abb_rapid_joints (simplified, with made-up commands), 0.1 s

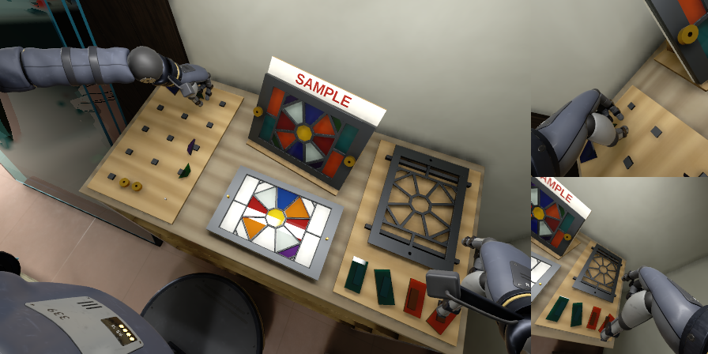R joints 11 107 -1 119 91 -59 32, 460 -402 249, 0 0 -100, 100 0 0, 72, tips 15 -12 123, 15 106 124, 6 44 74, -10 40 66, -21 39 60. L joints 92 53 -106 94 63 -48 48, 626 268 60, -1 0 -100, -99 11 1, 4, tips 15 -33 124, 16 -61 125, 6 -43 74, -10 -40 66, -21 -39 59. Torso joints 671. Base. Camera 270 -194 708, 34 25 -91, 54 -84 -3
T_ROB_R: MoveAbsJ [11.5,106.5,-0.6,118.5,91.1,-59.4,31.9], v10, fine, tool0;
T_ROB_R: g_MoveTo 71.8;
T_ROB_R: Set_thumb [15.1,-12.3,123.0];
T_ROB_R: Set_index [15.4,105.5,123.8];
T_ROB_R: Set_middle [5.7,43.5,74.1];
T_ROB_R: Set_ring [-9.7,40.4,66.3];
T_ROB_R: Set_little [-21.1,39.0,59.9];
T_ROB_L: MoveAbsJ [91.8,52.6,-105.7,93.6,63.5,-47.8,47.8], v10, fine, tool0;
T_ROB_L: g_MoveTo 3.6;
T_ROB_L: Set_thumb [15.3,-33.2,123.9];
T_ROB_L: Set_index [16.0,-60.5,125.0];
T_ROB_L: Set_middle [6.2,-43.2,74.5];
T_ROB_L: Set_ring [-9.9,-40.1,66.1];
T_ROB_L: Set_little [-21.3,-38.7,59.3];
Set_torso [671.3];
Set_base [0.0,0.0,0.0];

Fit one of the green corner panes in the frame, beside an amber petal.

T_ROB_R: MoveAbsJ [11.6,106.5,-0.7,118.5,91.1,-59.4,31.9], v10, fine, tool0;
T_ROB_R: g_MoveTo 71.7;
T_ROB_R: Set_thumb [14.9,-12.0,123.1];
T_ROB_R: Set_index [15.7,105.6,124.2];
T_ROB_R: Set_middle [5.7,43.5,74.0];
T_ROB_R: Set_ring [-9.8,40.6,66.2];
T_ROB_R: Set_little [-20.6,38.9,60.0];
T_ROB_L: MoveAbsJ [90.5,52.1,-104.6,88.0,60.4,-50.6,55.0], v300, fine, tool0;
T_ROB_L: Set_thumb [15.3,-33.1,124.0];
T_ROB_L: Set_index [15.6,-60.5,125.2];
T_ROB_L: Set_middle [6.1,-43.2,73.7];
T_ROB_L: Set_ring [-10.0,-40.1,66.3];
T_ROB_L: Set_little [-21.1,-38.7,59.3];
